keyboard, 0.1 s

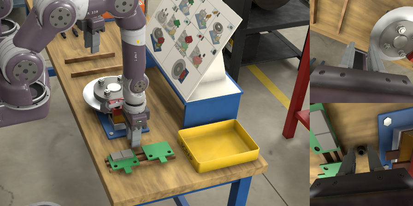R -10 1047 1233, 0 100 0, -36 0 93, 30. L -166 897 1535, 0 100 0, 58 1 -81, 32. Base. Camera 1070, 3 59 81, 100 -6 0

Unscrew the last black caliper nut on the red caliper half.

R> r15 e4
